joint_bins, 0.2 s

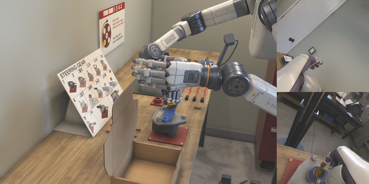R joints 66 6 -95 71 108 -79 -99, 407 64 151, 0 0 -100, -93 35 0, 17, tips 15 24 124, 15 69 125, 7 43 74, -10 40 66, -22 39 59. L joints -33 18 49 135 54 -24 75, 400 467 457, 92 -40 3, -40 -91 -9, 96, tips 15 12 123, 21 -106 124, 4 -106 125, -13 -107 122, -28 -104 102. Torso joints 928. Base. Camera 199 1282 725, 25 -88 -39, -96 -29 2

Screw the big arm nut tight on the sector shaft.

129 122 126 120 128 117 109 34 128 129 128 128 125 128 128 128 128 128 128 128 128 128 128 129 127 128 129 127 127 128 255 128 128 128 128 128 128 128 128 128 128 128 128 128 128 128 128 128 128 128
